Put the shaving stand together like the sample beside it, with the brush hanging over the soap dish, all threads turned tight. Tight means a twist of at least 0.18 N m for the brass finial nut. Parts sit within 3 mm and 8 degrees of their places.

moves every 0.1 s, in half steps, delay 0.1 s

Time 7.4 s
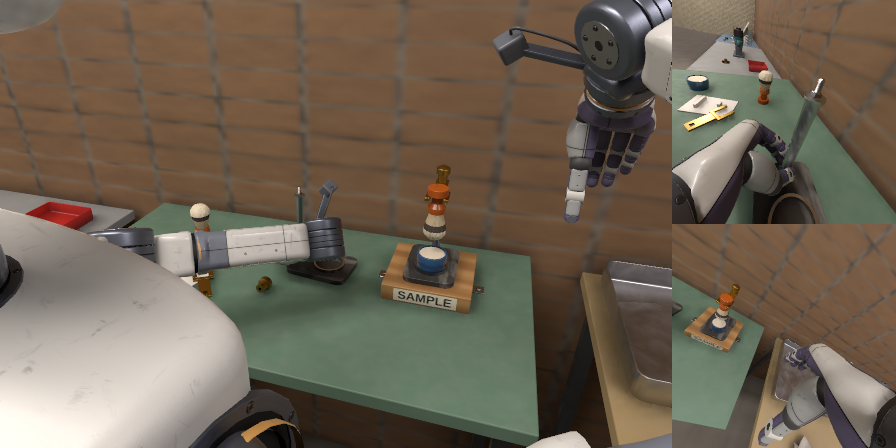C529 R569561381500600500548500587096t515488623i521606624m504606625r487607622l472604602e584536283 L478636474521567571596501471008t517466624i522443626m507442624r490460558l479460552e418597399

L502500425m498515493l500499499e478542479
L501502423t502464482m497514494r500499499l500499499e483550470
L500500426e487554466
L500500426t500463482m499512495r500499499e490554463
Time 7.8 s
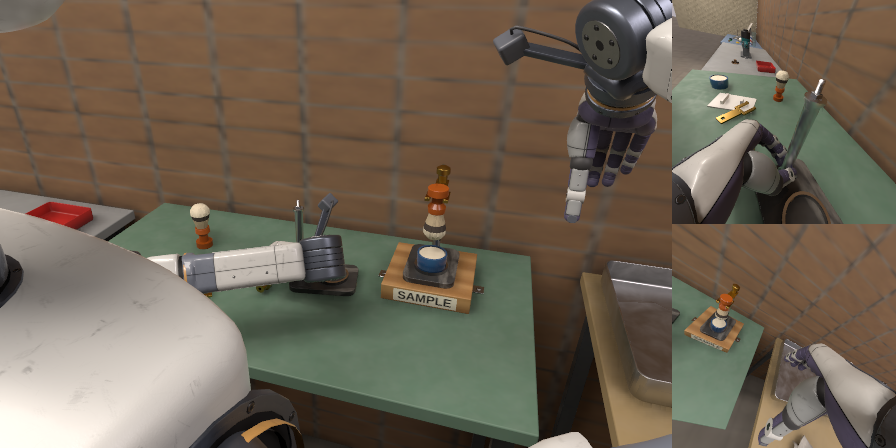C529 R569561381500600500549500587096t515488623i521606624m504606625r487607622l472604602e584536283 L478636459521567571596501471007t517467625i518444625m505444623r490459557l478459551e414607394

L499500424e494554457
L498502425e495552454
L498502425t499464482i501520491r500498499e500552450
L499500424e507560436
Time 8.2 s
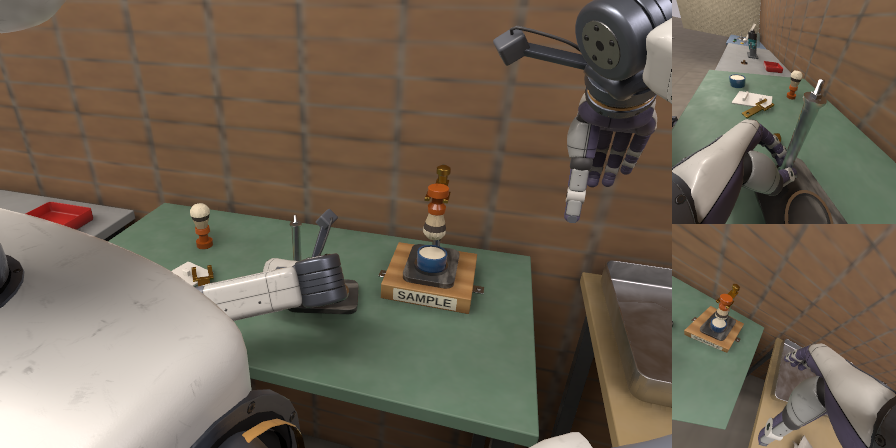C529 R569561381500600500549500587096t515488623i521606624m504606625r487607622l472604602e584536283 L478636443521567571596501471007t518467625i520445625m507444623r490458556l478459551e414618384

L500500426i500518491m499511495e515568415
L499500433t497464482i497514493e516562412
L498500440502500499500e513548425
L498500455e509530446
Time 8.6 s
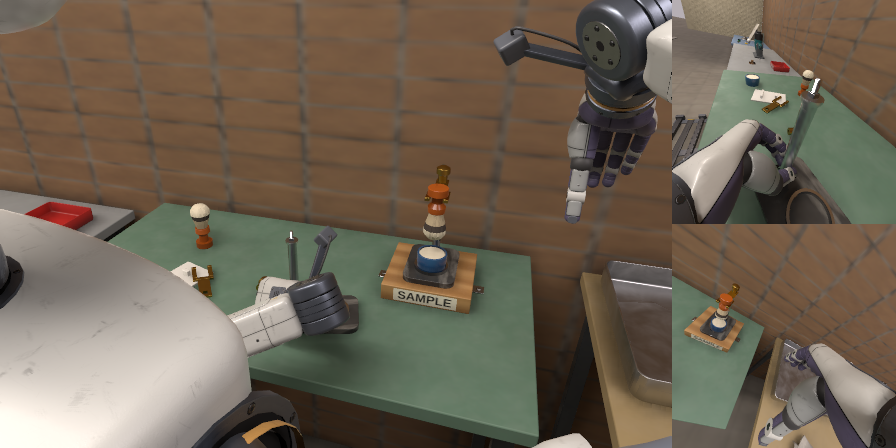C529 R569561381500600500549500587096t515488623i521606624m504606625r487607622l472604602e584536283 L478636429521567571596500471006t518466624i525447625m507443623r490457556l478459551e417630367

L498500470i496512495e504518465
L499500483e502510480
hold
hold
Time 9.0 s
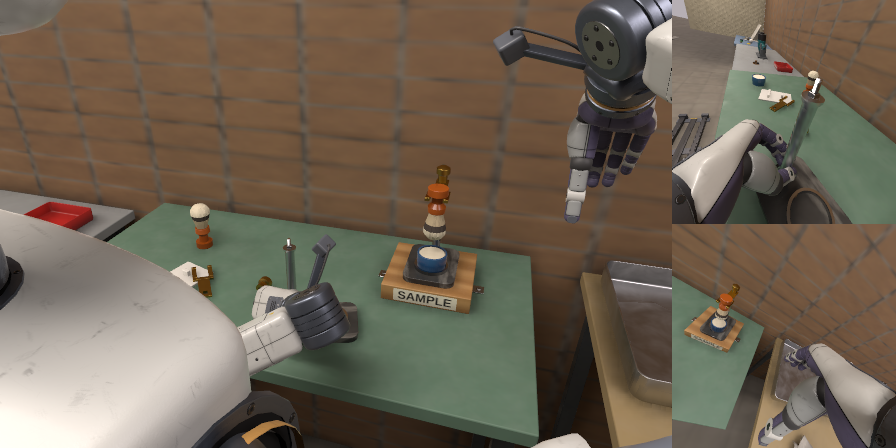C529 R569561381500600500549500587096t515488623i521606624m504606625r487607622l472604602e584536283 L477636425521567571596500471006t518466624i525447625m507443623r490457556l478459551e418633363

hold
L501498497t497469486i496511495m499510497
Lt498486496i498505498m499504499
L500496496t500501500i500499500m500499500
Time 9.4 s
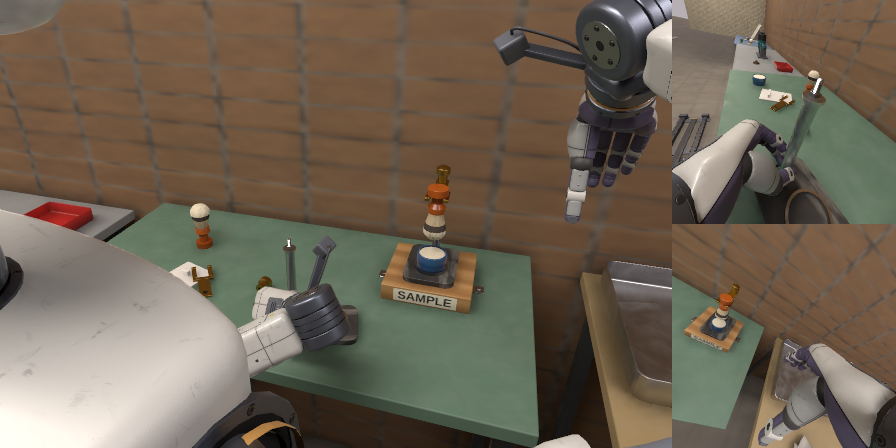C529 R569561381500600500549500587096t515488623i521606624m504606625r487607622l472604602e584536283 L477636425521567571596500471007t517466625i524446625m506443623r490457556l478459551e418633362

L499494494t500503500i501497500m501498500
L496486486t500504499i501496500m501496500e507510475
L490476476t499512499i500483500m500485501r500502504l500500502e510516458
L477470473497504503500t499526499i499475499m500477502l500501503e499516459
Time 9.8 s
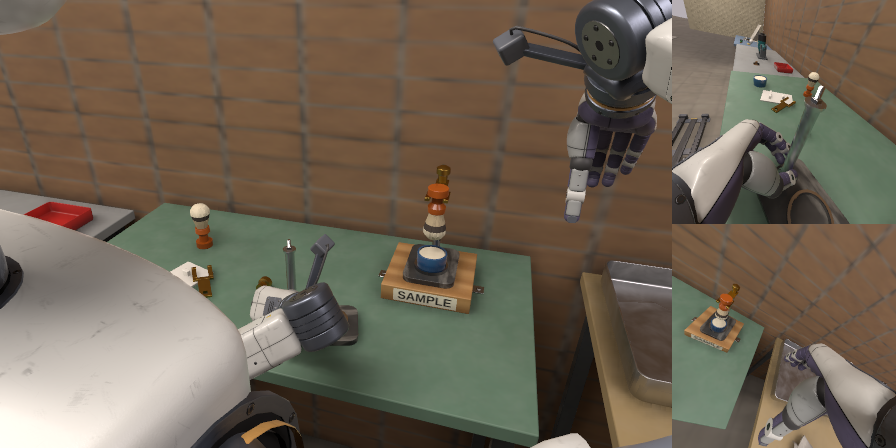C529 R569561381500600500549500587096t515488623i521606624m504606625r487607622l472604602e584536283 L476633422522567571596500471020t517472624i526439625m507436623r490457556l478459551e419635358

L461466480493512510500t499532500i500463499m500471503r500502507l501502506e483514470
L434472498486522519500t499525500i499470500m500471501e451510493
L411478517482530528500t499515500m499482500l500500503e419502520
L398484532479536531500t499506500r500500502l500500502e412500514
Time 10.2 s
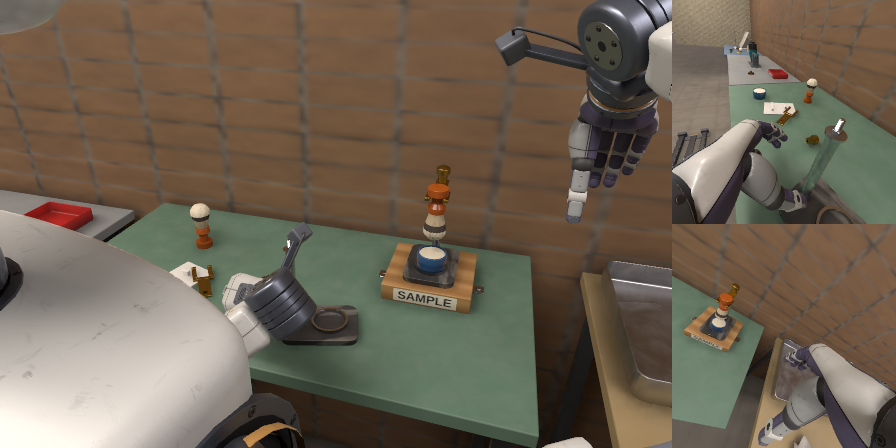C529 R569561380500600500549500587096t515488623i521606624m504606625r487607622l472604602e584536283 L463627421522576560589509456089t516505625i525400625m507402626r490459563l479460557e409636356

L393486540476540535500i499500500r500500502l500500502e427504488
L394490546474540535500r500500502e452506475
L399492553477538536500e457498491
L399498559477538536500
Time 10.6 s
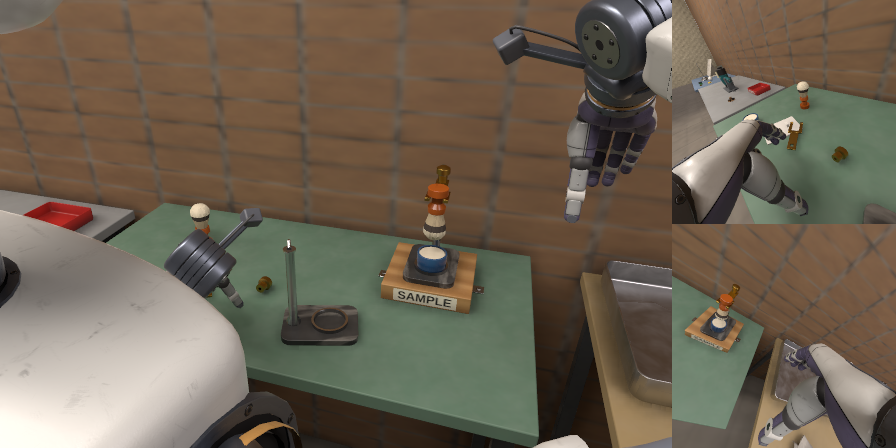C529 R569561380500600500549500587096t515488623i521606624m504606625r487607622l472604602e584536283 L439625430515591539568519429092t515507625i524400625m506400626r490459565l478460559e395637354

L401500563476540535500
L401500563476540535500
L402502560476540535500
L401502559477542536500e402438541
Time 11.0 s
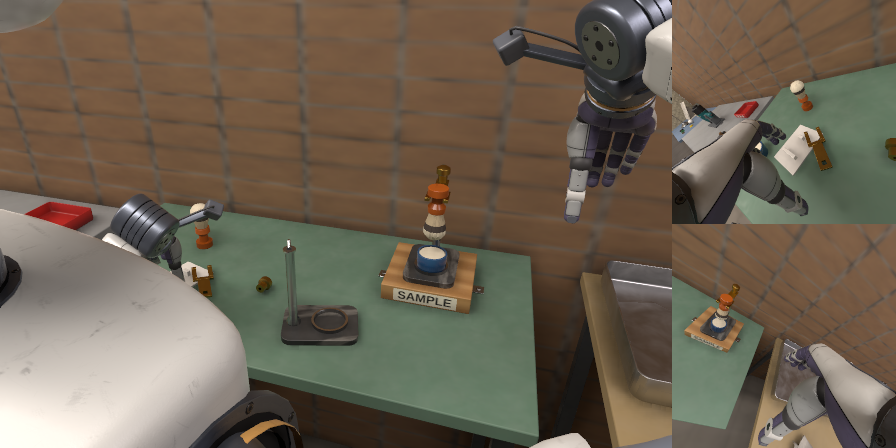C529 R569561381500600500548500587096t515488623i521606624m504606625r487607622l472604602e584536283 L417626443499598518537517409092t515507625i524400625m506400626r490459565l478460559e377628363

L402504556475542537500e399428538
L404506551476540535500e416432528
L413506547479536531500
L436504533484526524500
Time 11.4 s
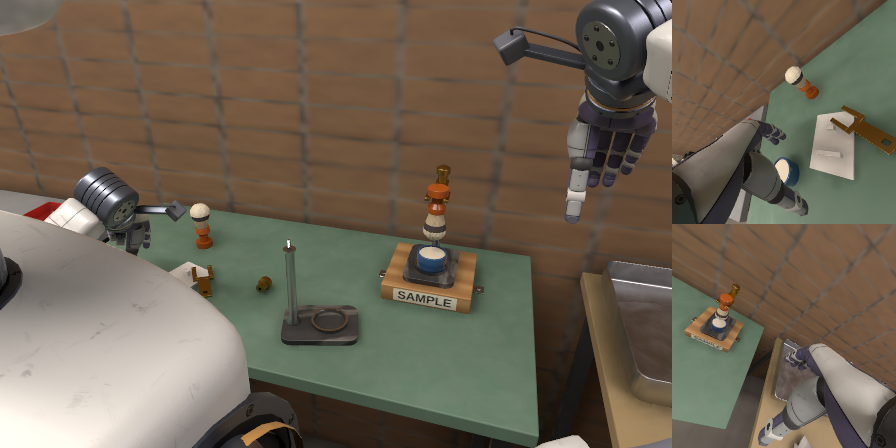C529 R569561381500600500549500587096t515488623i521606624m504606625r487607622l472604602e584536283 L395627454476597504505505400092t515507625i524400625m506400626r490459565l478460559e359614369

L459502522489518516500
L481500511494510507500
L495500502
hold
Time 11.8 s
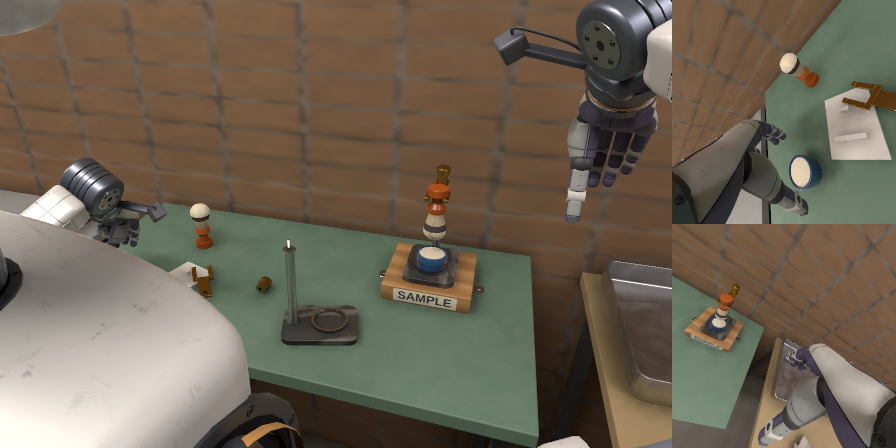C529 R569561380500600500549500587096t515488623i521606624m504606625r487607622l472604602e584536283 L389627457469595501496500400092t515507625i524400625m506400626r490459565l478460559e355610371

hold
L496512500t500496500i500505500m500504500
L491524500
L487534501i500505500m500504500
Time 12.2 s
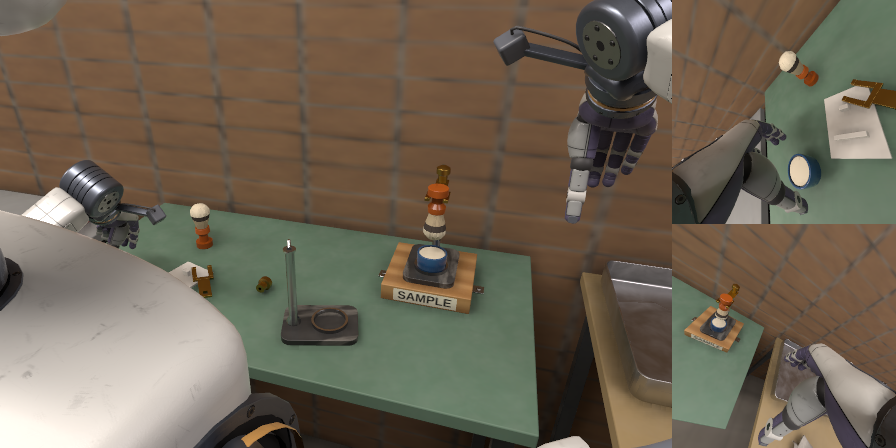C529 R569561380500600500549500587096t515488623i521606624m504606625r487607622l472604602e584536283 L388629456469595501496500400085t515503625i524404626m506403626r490459565l478460559e355611369

L486538502t500497500i500504500m500504500
L487538499t500497500i500505500m500504500
L488532499t500497500i500505500m500504500
L491526500t500497500i500505500m500505500
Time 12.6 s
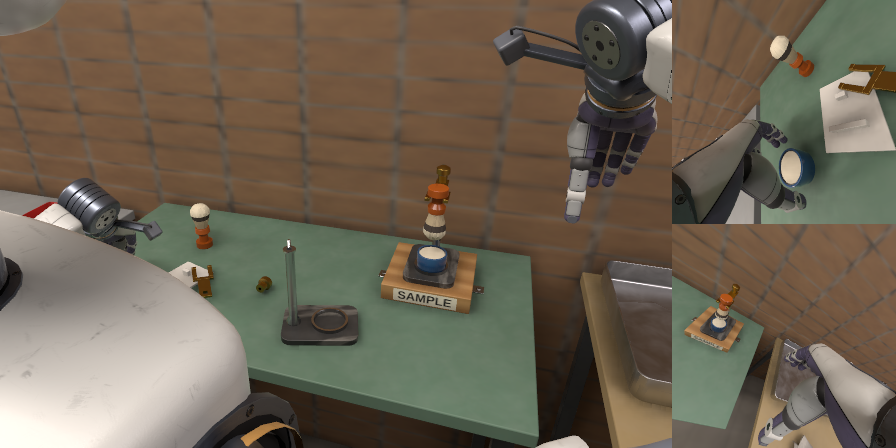C529 R569561380500600500549500587096t515488623i521606624m504606625r487607622l472604602e584536283 L385637457469595501496500400076t515500625i524410625m506408626r490459565l478460559e354613366

L494520501t500497500i500505500m500505500
L496512502t500497500i500505500m500505500
L498506501t500497500i500505500m500505500
Lt500497500i500505500m500505500
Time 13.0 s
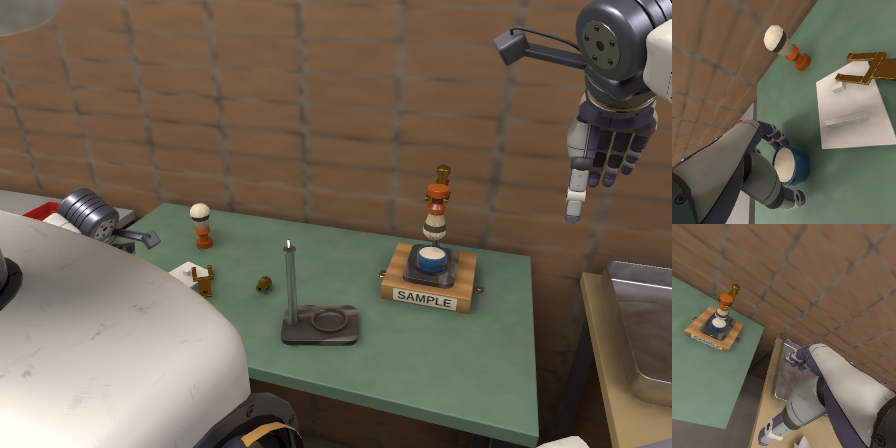C529 R569561380500600500549500587096t515488623i521606624m504606625r487607622l472604602e584536283 L384640457469595501496500400066t515496625i524416625m506414626r490459565l478460559e354614364

Lt500497500i500505500m500505500
L500500500t500497500i500505500m500505500
Lt500497500i500505500m500505500
Lt500497500i500505500m500505500
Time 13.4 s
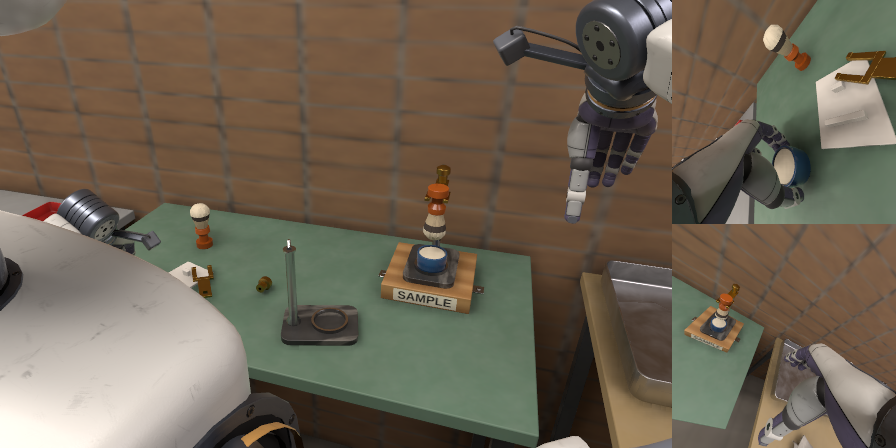C529 R569561380500600500549500587096t515488623i521606624m504606625r487607622l472604602e584536283 L384641457469595501496500400057t515493625i524422626m506420626r490459565l478460559e354614364

Lt500497500i500502500m500506500
Lt500501500i500500499m500506500
Lm501506500
Lt500496500i500503500m500502499
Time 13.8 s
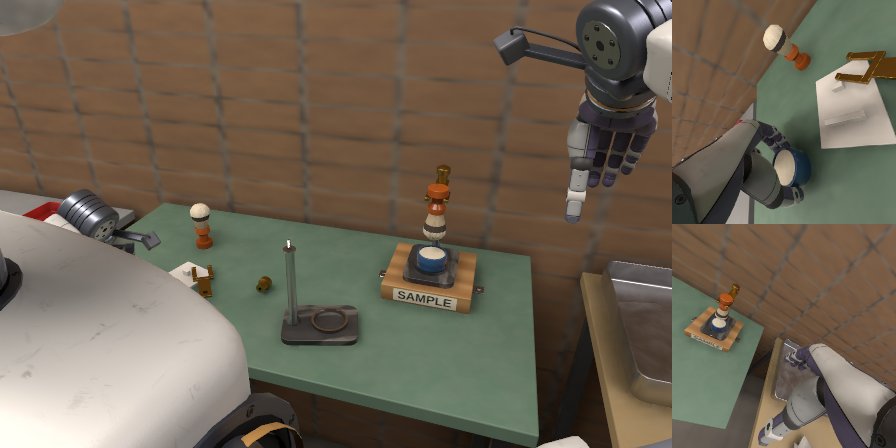C529 R569561380500600500549500587096t515488623i521606624m504606625r487607622l472604602e584536283 L384641457469595501496500400055t515494625i524423625m506426626r490459565l478460559e354614364

Lt501484499i499507500m500505498r500500498l501500499
Lt501473497i499512499m500509497r500500497l501500497
Lt501472496i499513498m500511496
Lt501472496i499515497m500514496r500500497l500500498
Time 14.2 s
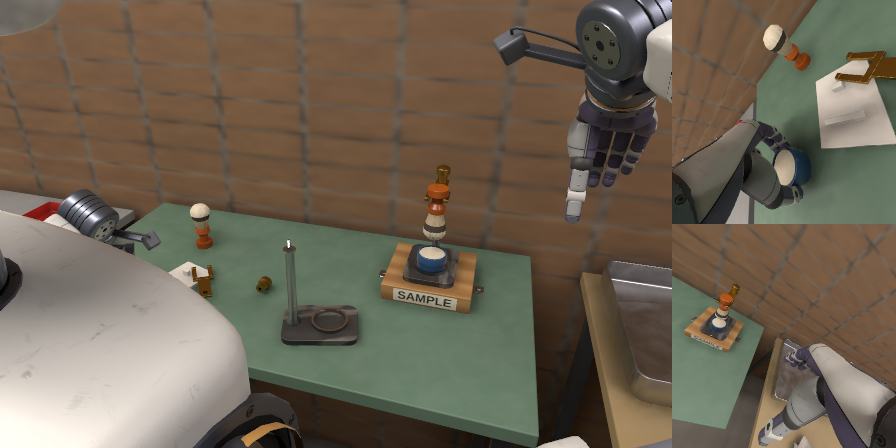C529 R569561380500600500549500587096t515488623i521606624m504606625r487607622l472604602e584536283 L384641457469595501496500400051t515491625i524424625m506426625r490459563l479460557e354614364

Lr500500497l500500498
Lt502472496i498515497l500500498
Lr500500497l501499498
Ll500499498
hold
Lt503471495r500499498l500500498
L500498500
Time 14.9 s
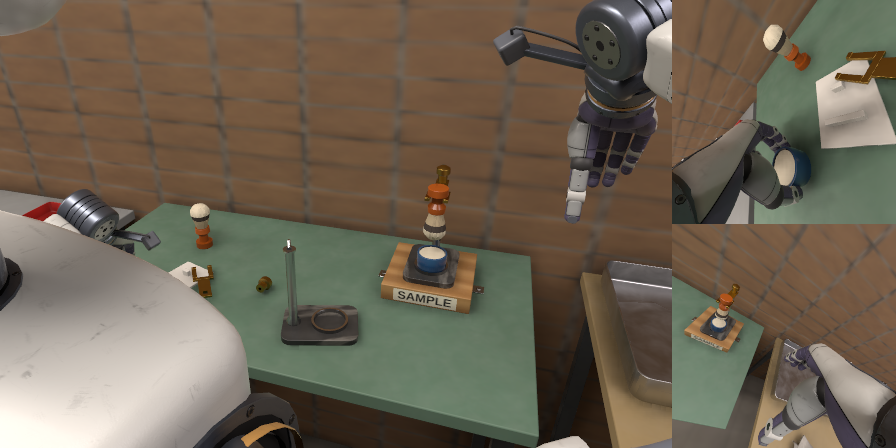C529 R569561380500600500549500587096t515488623i521606624m504606625r487607622l472604602e584536283 L384641457469595501496500400050t515491625i524425625m507427625r490459558l479459553e354614364

L504482500
L512464503r499499499l500499499
L535454511500506500500
L561454519500510500500
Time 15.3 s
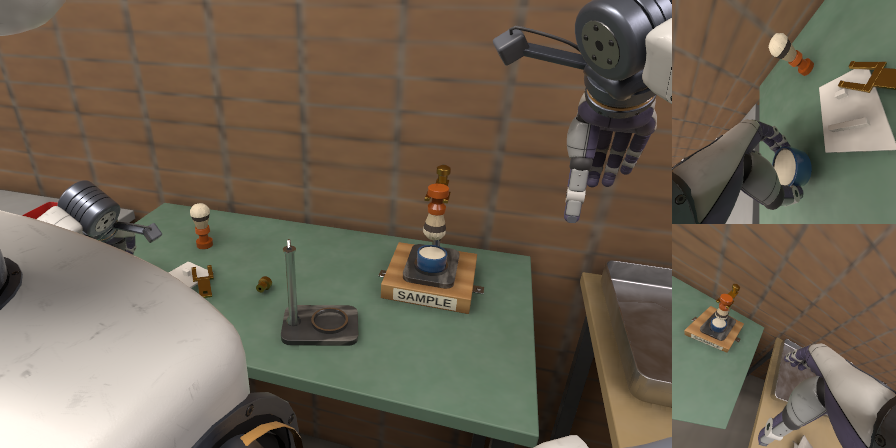C529 R569561380500600500549500587096t515488623i521606624m504606625r487607622l472604602e584536283 L388634458469595502495500400050t516491625i524425625m507427625r490458557l478459551e355612368

L589458529500512500500
L610464533498514501500
L616468526500516500500
L619468518500516500500
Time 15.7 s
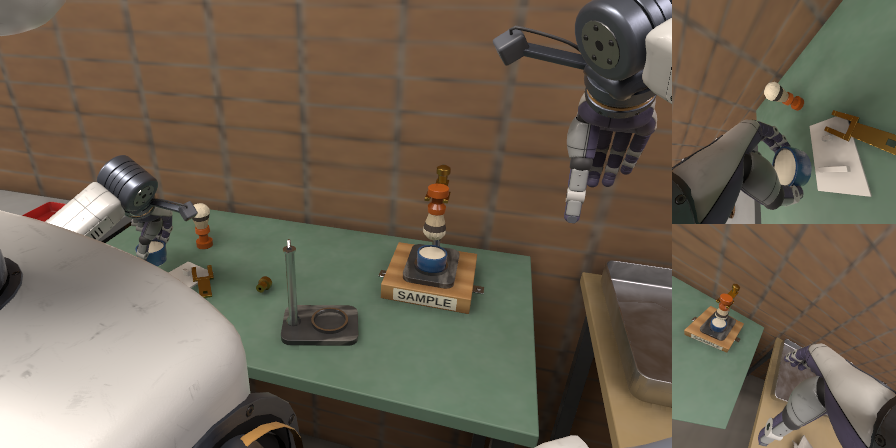C529 R569561381500600500549500587096t515488623i521606624m504606625r487607622l472604602e584536283 L410626464469595505484500401050t516491625i524425625m507427625r490458556l478459551e370612381

L619470503500514500500
L620470489501514497500
L618472481499514498500
L621470478499514498500
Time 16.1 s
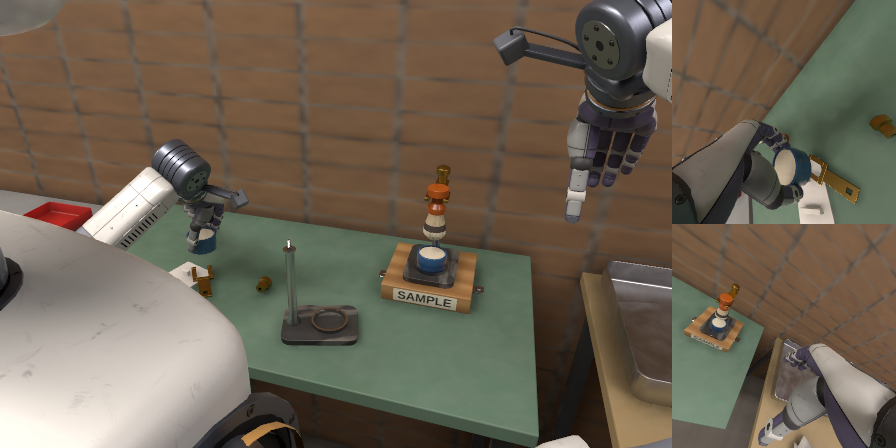C529 R569561381500600500549500587096t515488623i521606624m504606625r487607622l472604602e584536283 L437620463470595507473499404050t516491625i524425625m507427625r490458556l478459551e387611389

L619470478500512500500
L619472478500512500500
L621472478499514498500
L620472476499514498500
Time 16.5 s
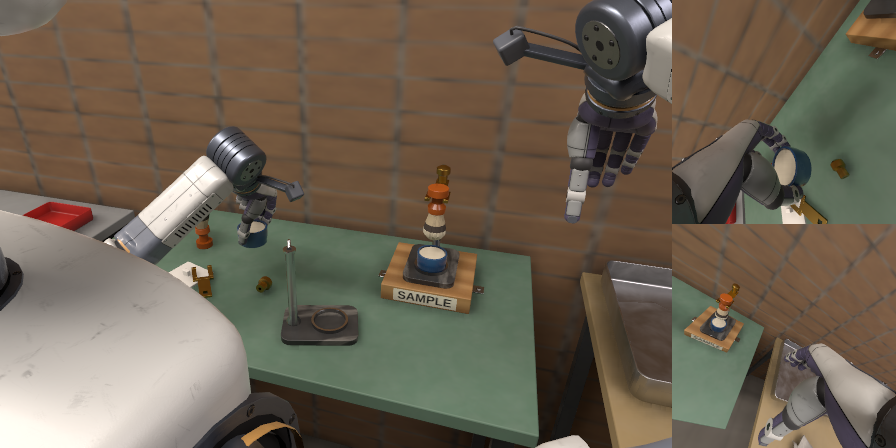C529 R569561381500600500549500587096t515488623i521606624m504606625r487607622l472604602e584536283 L463614458471595510464499407050t516491625i524425625m507427625r490458556l478459551e407608394

L614476472500514500500
L602486464500512500500
L582510447499512498500e545502487
L560534428499512498500e520526476
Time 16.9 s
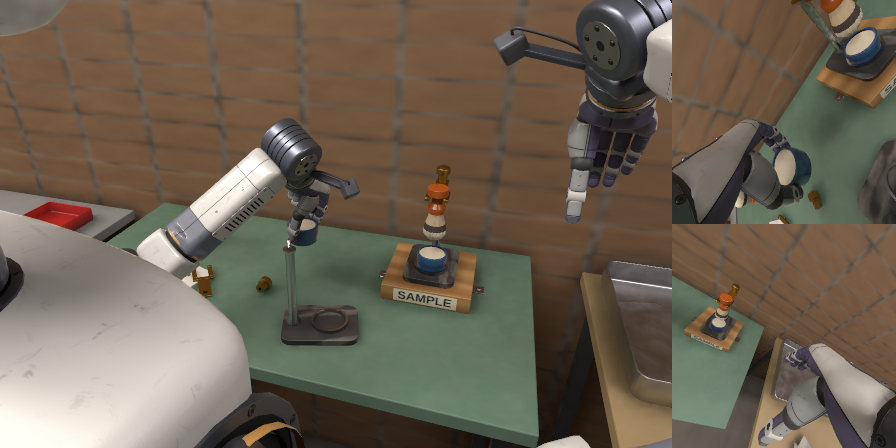C529 R569561381500600500549500587096t515488623i521606624m504606625r487607622l472604602e584536283 L486612450473595512455499411050t516491625i524425625m507427625r490458556l478459551e422606393

L540556413500512500500e504546463
L530566404500510500500e487544466
L522562416499508498500e478530479
L515556434499506498500e483526481
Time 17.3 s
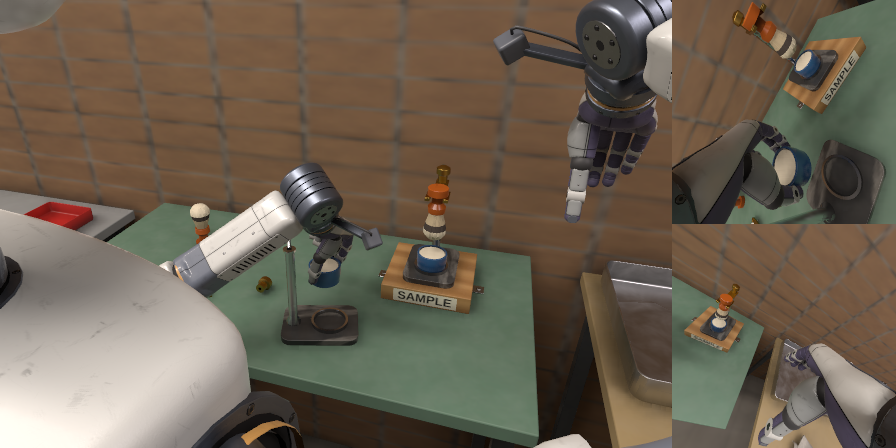C529 R569561380500600500549500587096t515488623i521606624m504606625r487607622l472604602e584536283 L493625430474595515448499414050t516491625i524425625m507427625r490458556l478459551e420614387

L509542461500504500500
L504524483
L502510495
hold
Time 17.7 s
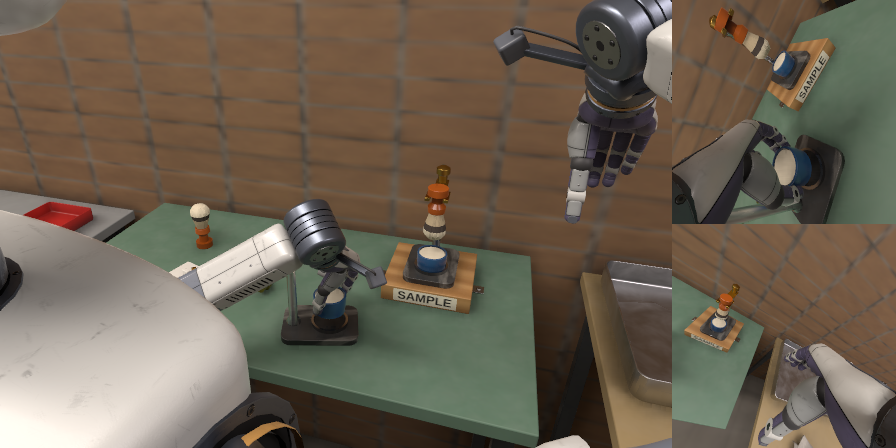C529 R569561381500600500549500587096t515488623i521606624m504606625r487607622l472604602e584536283 L495631425474595516447500415050t516491625i524425625m507427625r490458556l478459551e419617384

L500500500498500501500
hold
hold
L498506501499500498500
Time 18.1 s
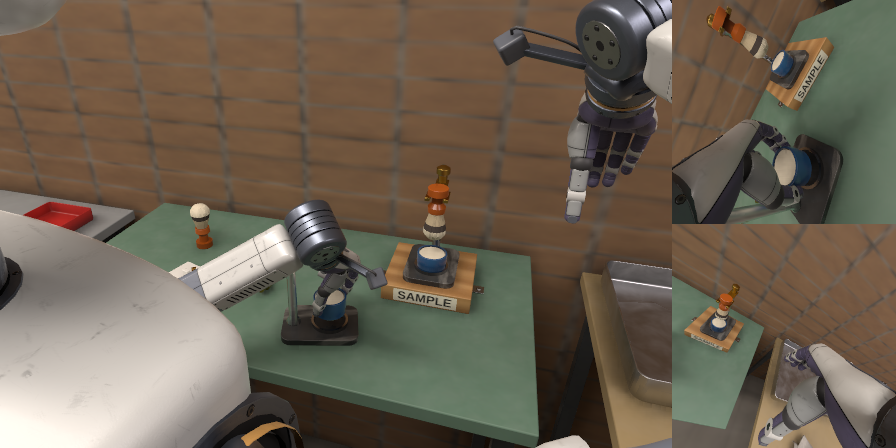C529 R569561381500600500549500587096t515488623i521606624m504606625r487607622l472604602e584536283 L495631425474595515447499415050t516491625i524425625m507427625r490458556l478459551e419617384

L498514501501500497500
L498520501501500497500
L498520501
L498520501499500498500
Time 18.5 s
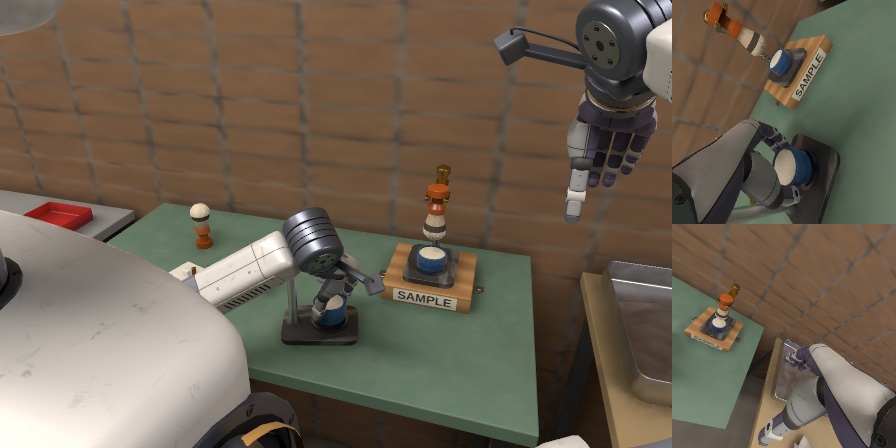C529 R569561381500600500549500587096t515488623i521606624m504606625r487607622l472604602e584536283 L494635425476596515447500415050t516491625i524425625m507427625r490458556l478459551e417619383

L500516500
L500510500
L500506500
hold
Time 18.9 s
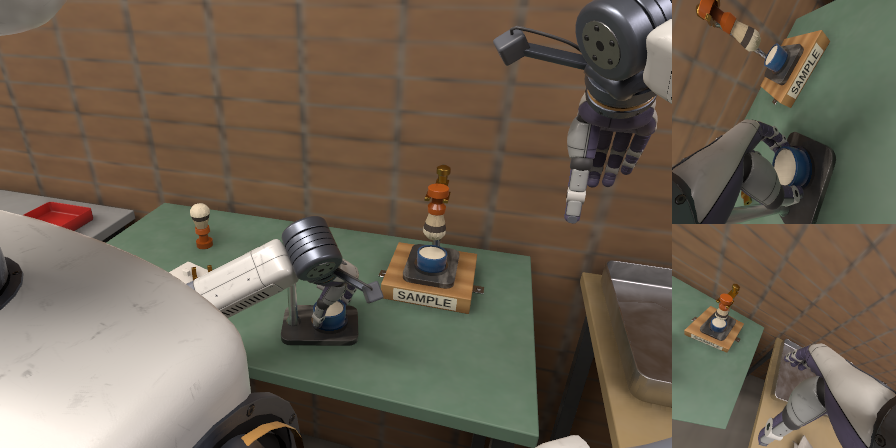C529 R569561380500600500549500587096t515488623i521606624m504606625r487607622l472604602e584536283 L494638425476596515447500415050t516491625i524425625m507427625r490458556l478459551e416620382

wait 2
Lt500486499i499508499m499507499
L500500500t500499500i500500501m500501500
Lt500502500i500498500m500498500
L500496500t500504500i500496500m501496500
L500478500500498500500t500509499i500488499m500485499r500501502l500501501
L502454499502496499500i500486499m500483499r500500504l500501504
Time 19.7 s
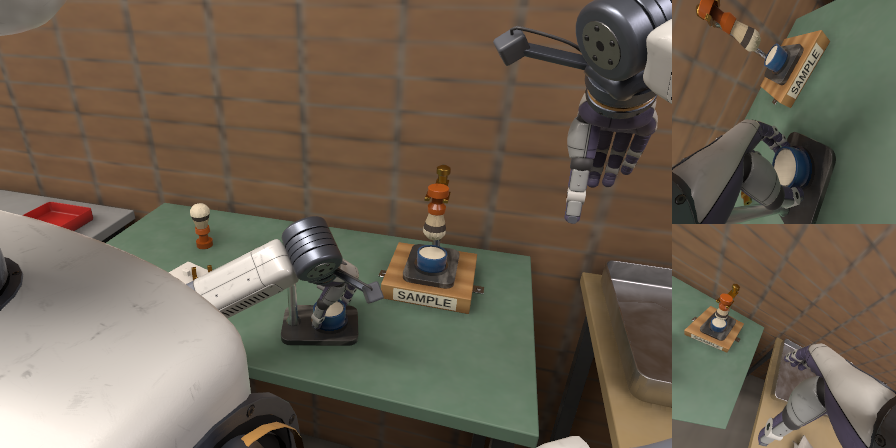C529 R569561381500600500549500587096t515488623i521606624m504606625r487607622l472604602e584536283 L494637425476596515447500415057t516495624i524421626m507423626r490458556l478459551e417619382

L505428498501488497500t500502500i500491500m500489500r500501503l500501503e527472521
L507412495501480497500t499497500m500497500r500501506l501501505e532452538
L507418495504480498500l501501504e528442544
L505434496504482498500t500498500r500500504l501501504e521446539
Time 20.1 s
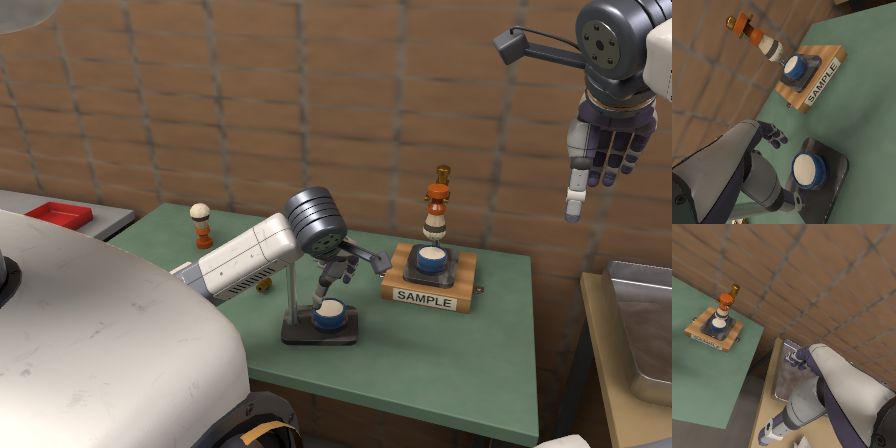C529 R569561380500600500549500587096t515488623i521606624m504606625r487607622l472604602e584536283 L495621424477596514456502410074t515498624i524409626m507409625r490460562l478460556e423610389

L505440498501482497500r500500502e520446535
L509440496501482497500r500500502e504406559
L498442496503476497500l500500501e478350584
L477442501505468496500e466322578
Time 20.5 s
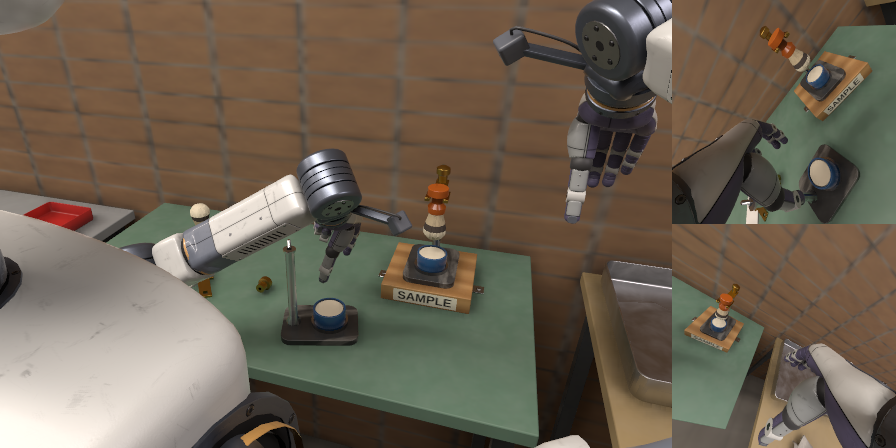C529 R569561380500600500549500587096t515488623i521606624m504606625r487607622l472604602e584536283 L497607423477596513469505405072t515497624i524410626m506410625r490460566l479461559e423589402

L456450504505458496500e466328552
L425468509506444493500e453342532
Re500500500 L396488513507434490500e439370516
L380500515507430490500e430394504
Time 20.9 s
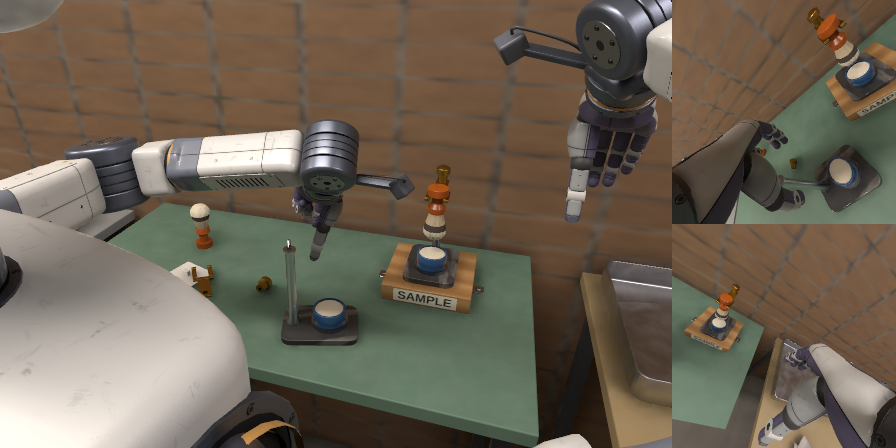C529 R569561380500600500549500587096t515488623i521606624m504606625r487607622l472604602e584536283 L484599424477597510505511401072t515497624i524410626m506410625r490460566l478461560e413555410

L376506517507430490500e433418497
L374508516509428490500e435434491
L379508514509428492500e433442488
L377508514509428492500e436446482
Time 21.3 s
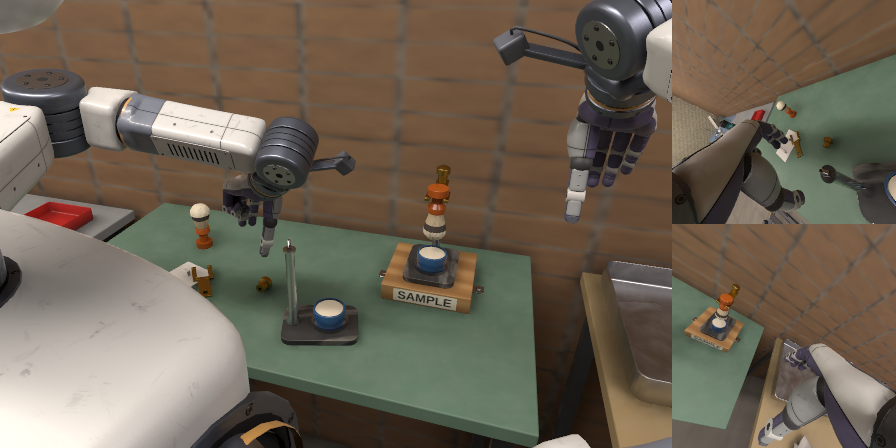C529 R569561381500600500549500587096t515488623i521606624m504606625r487607622l472604602e584536283 L457600428481598505556515419072t515497624i524410626m506410625r490460566l478461560e398539408

L381510517508428492500e437450480
L387516521507430490500e445458478
L408530529508434492500e458488488
L440552544508438492500e486524504
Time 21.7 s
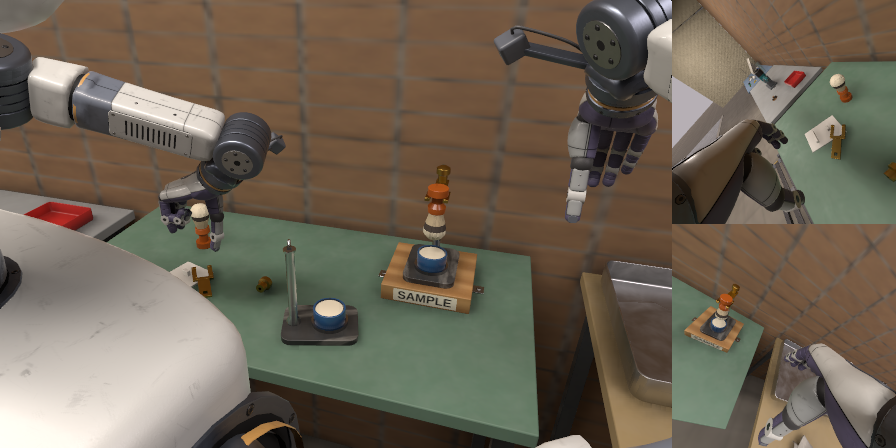C529 R569561380500600500549500587096t515488623i521606624m504606625r487607622l472604602e584536283 L432603432486599502591513460072t515497624i524410626m506410625r490460566l478461560e386532404

L474574560508444492500e516548517
L496590570507448495500e543558523
L507594571507452495500e558564523
L511592570508454494500e561576519
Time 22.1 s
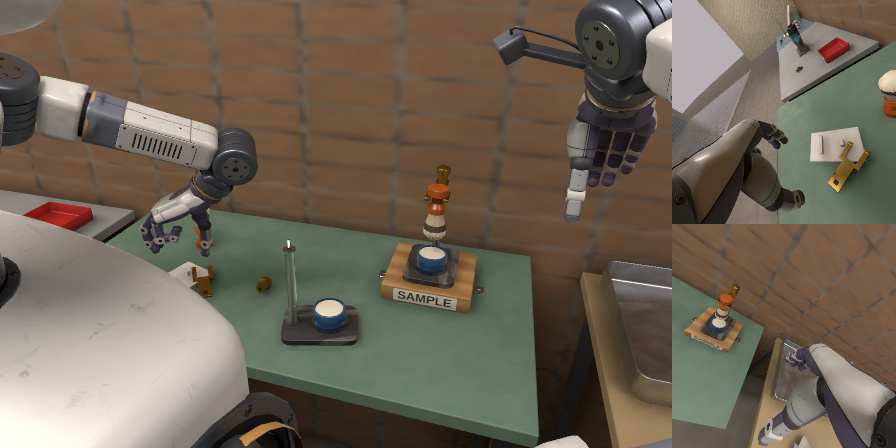C529 R569561381500600500549500587096t515488623i521606624m504606625r487607622l472604602e584536283 L427619445490599502600510502072t515497624i524410626m506410625r490460566l478461560e393544409

L509582561508458494500e556576513
L507560545505470496500e548552505
L506538528503482497500e536530502
L503516512e514518503
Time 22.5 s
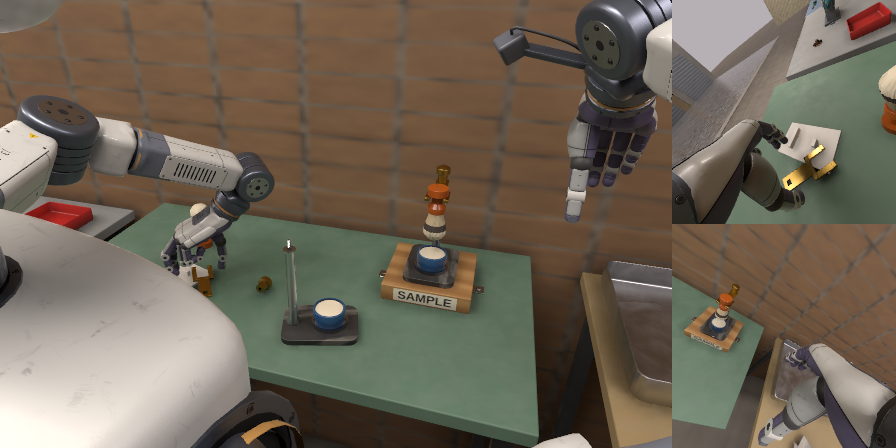C529 R569561381500600500549500587096t515488623i521606624m504606625r487607622l472604602e584536283 L429635457493600504595506530072t515497624i524410626m506410625r490460566l478461560e404556410

Le500506500
L498500501502500499500
L500500500
hold
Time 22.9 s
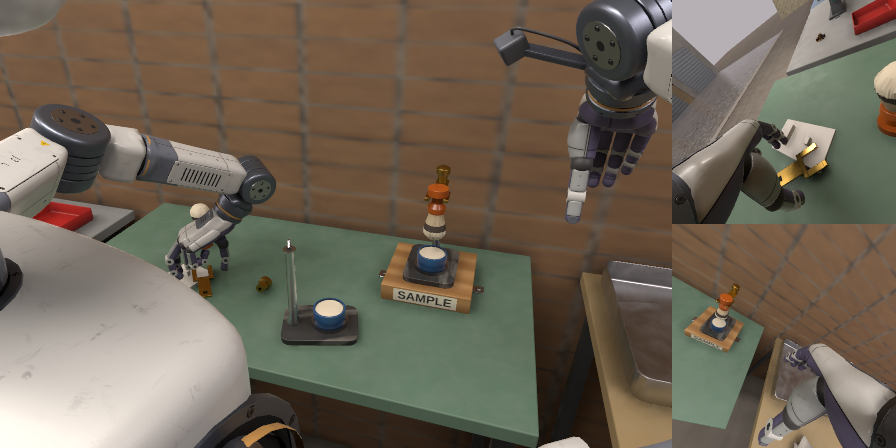C529 R569561380500600500549500587096t515488623i521606624m504606625r487607622l472604602e584536283 L429636458493600505595505532072t515497624i524410626m506410625r490460566l478461560e404557411

hold
Lt500502500i498497500m499508498
Lt500507501i496491500m498530486
Lt500512500i494488499m499541468
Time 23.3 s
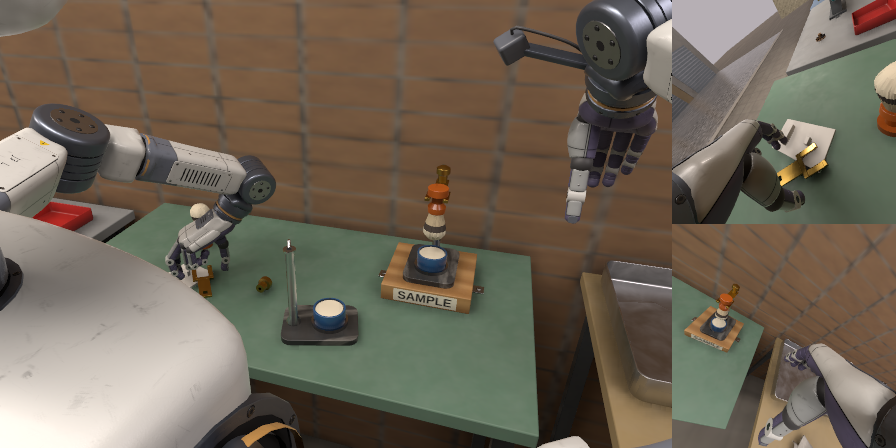C529 R569561380500600500549500587096t515488623i521606624m504606625r487607622l472604602e584536283 L429636458493600505595505532071t515500624i522405626m505422621r490460566l478461560e404557411

Lt500512499i493489498m501535457
Lt500508498
hold
Lm500501494
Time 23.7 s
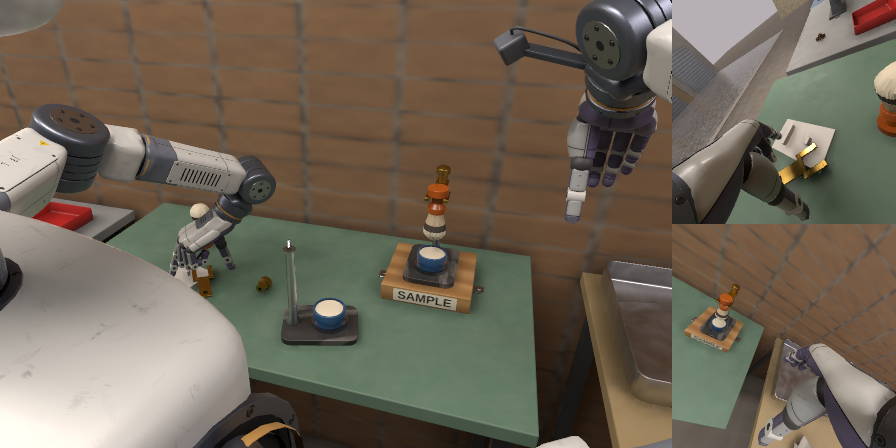C529 R569561380500600500549500587096t515488623i521606624m504606625r487607622l472604602e584536283 L429636458493600505595505532071t515512623i515394624m506457579r490460566l478461560e404557411

Lm500500495
Lt500487502i500507502
L500502500t500483500i500511502
L500506500t500485497i500512501
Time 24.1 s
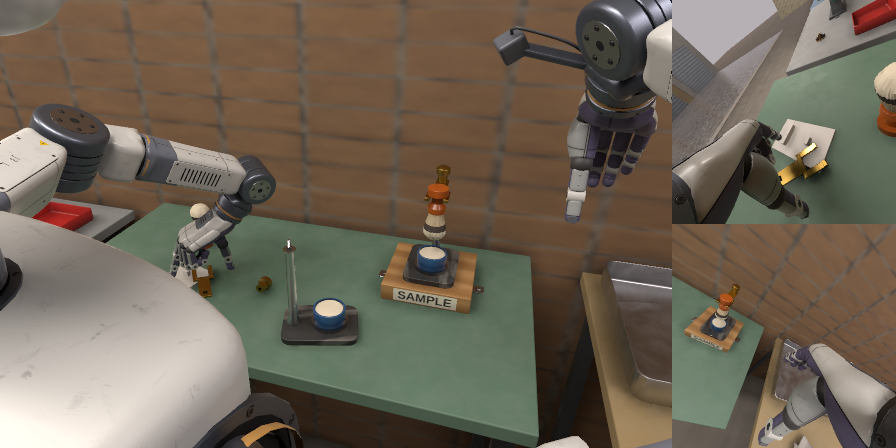C529 R569561380500600500549500587096t515488623i521606624m504606625r487607622l472604602e584536283 L429637458493600505595505532057t515501624i515401626m506457574r490460566l478461560e404557411

L500518500t500489491i500511495
L498530501t501488484i500510490
L499536503t501490486i501513483
L499536503t501489491i501511487
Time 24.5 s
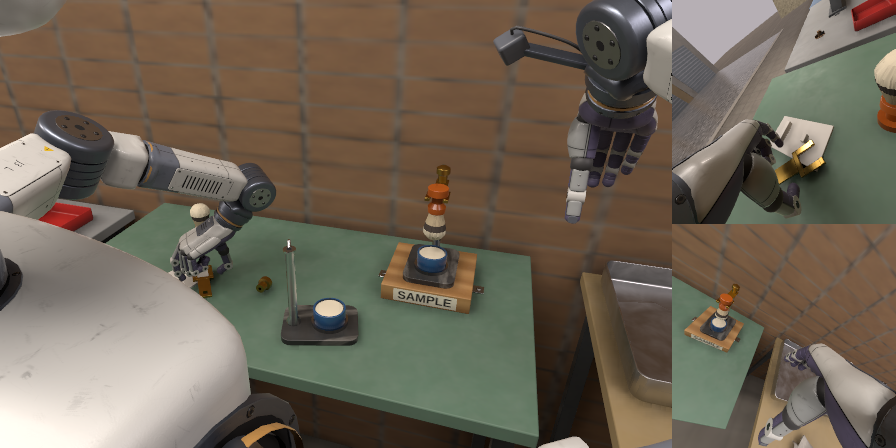C529 R569561380500600500549500587096t515488623i521606624m504606625r487607622l472604602e584536283 L429642458493600505595505532033t516485610i516418615m506457574r490460566l478461560e405561410

L498530501t500497497i501510493
L500522500t500495499i500503498
L500512500t500499500i500501499
L500506500t500496499i501504498m500500499r500500499l500500499
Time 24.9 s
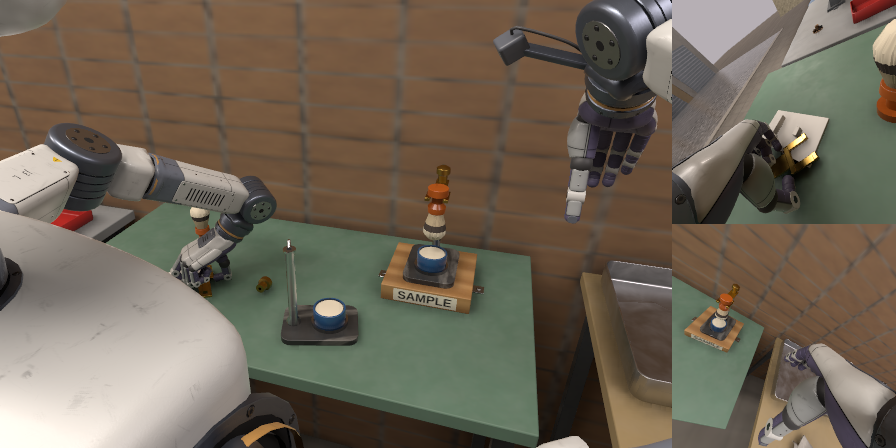C529 R569561380500600500549500587096t515488623i521606624m504606625r487607622l472604602e584536283 L429647458493600505595505532023t516479607i516426607m506457574r490460566l478461560e407564410

Lt500492498i501509497m500500497r500500497l501500497
Lt501488496i502513496m500500497
Lt500502501i499498502m500500499r500500499l501500500
Lm500500502r500500502l500500502
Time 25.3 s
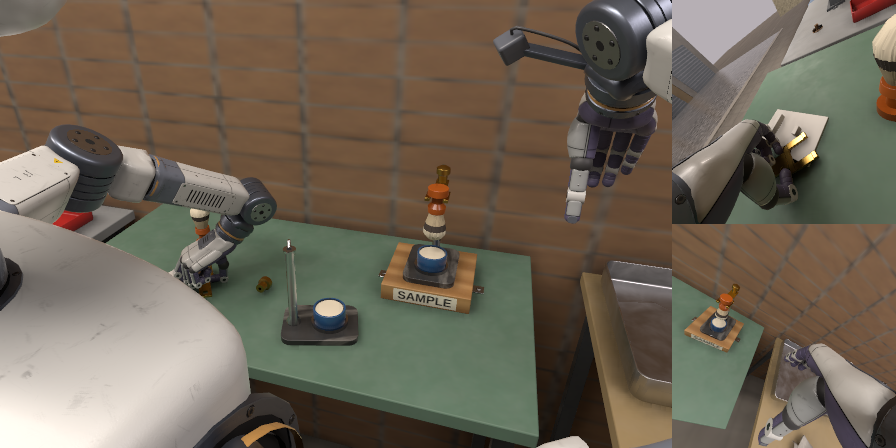C529 R569561381500600500549500587096t515488623i521606624m504606625r487607622l472604602e584536283 L429648458493600505595505531011t517472605i518435605m506457571r490460563l479461557e407564410

Lt500504501i500499502
Lt501496499i501506499m500500499r500500499l500499499
Lt501489497i502511497m500500497r500500497l501500497
Lt501488497i502511496m500500497l501500497
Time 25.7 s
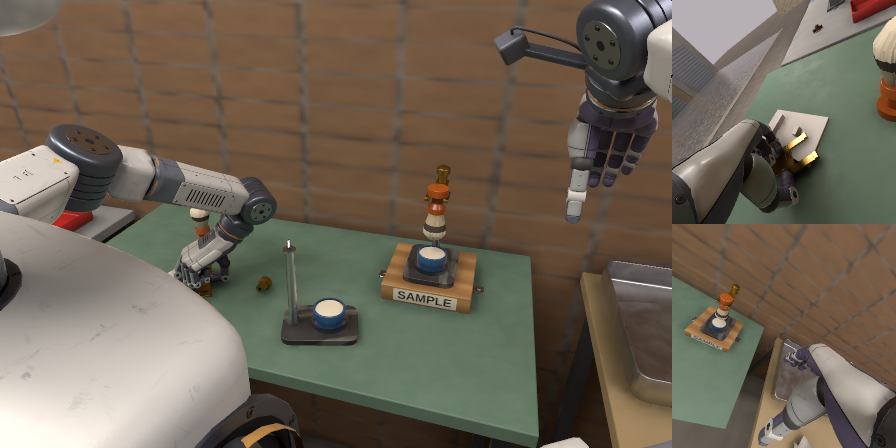C529 R569561380500600500549500587096t515488623i521606624m504606625r487607622l472604602e584536283 L429647458493600505595505531011t517473605i518437606m506457572r490460564l479461557e407564410

Lt501490497i502510497m500500497r500500497l501500498
Li501510497m500500497r500500497l500500498
Lt501489496i501511496m500500497l500500498
Lt501488495i502512495m500500497r500500497l500499498
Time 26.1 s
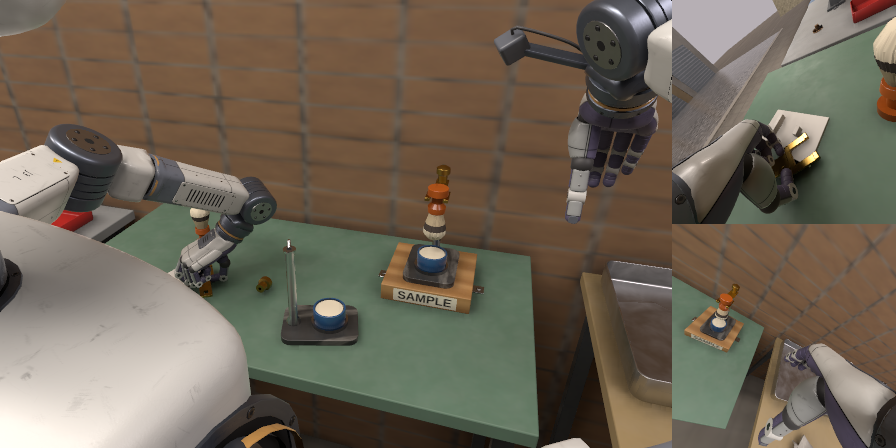C529 R569561380500600500549500587096t515488623i521606624m504606625r487607622l472604602e584536283 L429647458493600505595505532010t517472606i518437607m506457568r490460560l479461554e407564410

Lm500500497l500499498
L498504501
Lm500499498r500499498l500499498
L498502501
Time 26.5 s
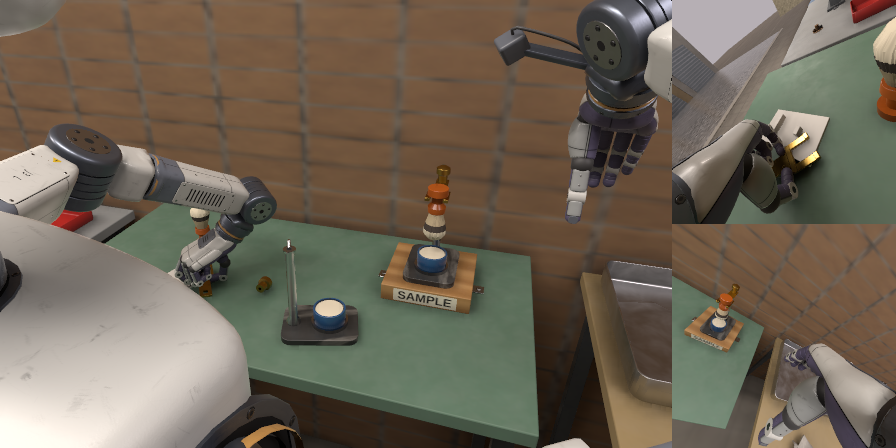C529 R569561380500600500549500587096t515488623i521606624m504606625r487607622l472604602e584536283 L429647458493600505595505532010t518471607i520437607m506456565r490460558l478460552e407564410

L498498501
L499492503m500499498r500499499l500499499
L501486502
L502484499
